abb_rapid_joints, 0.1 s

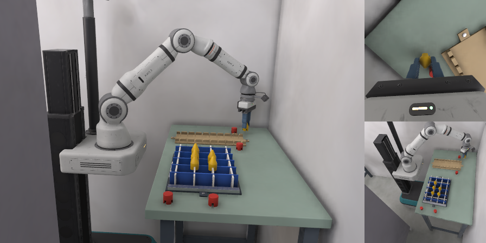R joints -20 41 81 0 57 49, 649 212 46, 1 0 -100, -49 -87 -1, 27. Torso joints 437. Camera 423 -1237 458, -6 96 -27, 100 6 2
MoveAbsJ [-19.8,40.8,81.4,-0.1,57.3,49.5], vmax, fine, tool0;
g_MoveTo 26.7;
Set_torso [436.8];

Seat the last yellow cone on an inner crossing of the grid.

MoveAbsJ [-17.6,35.7,84.7,0.0,59.1,48.2], vmax, fine, tool0;
g_MoveTo 0.4;
